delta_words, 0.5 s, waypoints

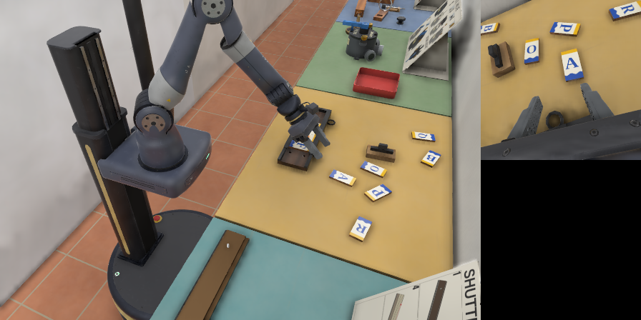R 248 728 866, 61 71 -35, -49 0 -87, 60. Base. Camera 795, -1 67 75, 100 1 0

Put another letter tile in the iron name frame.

R right 54 down 27 near 66 cw 4 tipleft 1 B500500500
